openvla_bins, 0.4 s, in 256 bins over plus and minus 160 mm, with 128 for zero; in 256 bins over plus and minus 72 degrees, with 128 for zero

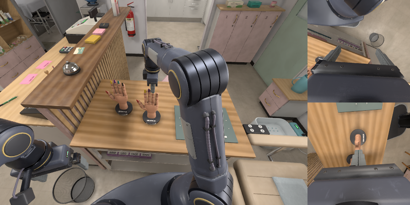R -5 -67 682, 0 65 76, -3 76 -65, 1. L -274 212 406, 0 65 76, -96 21 -18, 110. Camera 738, 0 -65 -76

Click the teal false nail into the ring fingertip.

128 123 123 128 130 129 0 128 128 128 128 128 128 255
